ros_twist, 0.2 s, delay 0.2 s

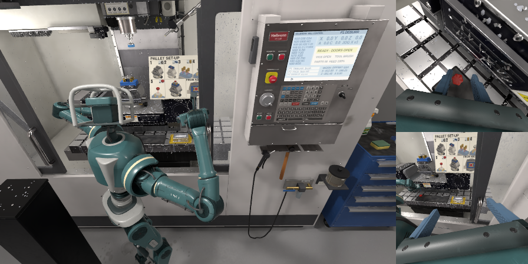R 334 -210 1453, 52 76 -39, 85 -50 17, 110. L 211 572 1081, 9 57 -82, 99 -16 0, 43. Base. Camera -171 -826 1886, 55 63 -55, 74 -67 -3

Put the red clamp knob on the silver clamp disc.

right_twist: {linear: {x: 0.000, y: 0.000, z: 0.000}, angular: {x: 0.00, y: 0.00, z: 0.00}}
right_gripper: {position: 0.110}
left_twist: {linear: {x: -0.001, y: 0.004, z: -0.034}, angular: {x: 0.01, y: 0.01, z: 0.02}}
left_gripper: {position: 0.043}
cmd_vel: {linear: {x: 0.000, y: 0.000}, angular: {z: 0.00}}
